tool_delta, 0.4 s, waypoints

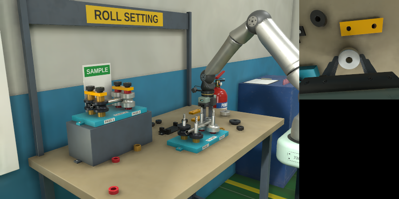R 294 393 1366, 0 100 0, 67 0 74, 58. Base. Camera 1272, -1 20 98, 100 3 0

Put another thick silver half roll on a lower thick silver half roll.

R492478438500500500490 B500500500
